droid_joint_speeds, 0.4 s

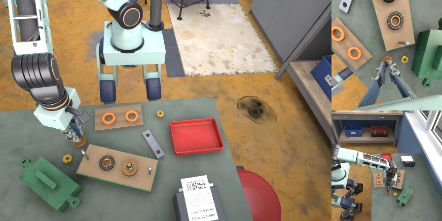R joints 63 36 58 101 -34 62 -64, 482 -174 58, 0 0 -100, 94 -34 0, 11. Torso joints 238. Base. Camera 798 14 660, -53 15 -84, 13 99 9

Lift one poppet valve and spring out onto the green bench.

[0.00, 0.01, 0.00, 0.01, -0.01, -0.01, -0.01, 0.78, 0.000, 0.000, 0.000, 0.000]
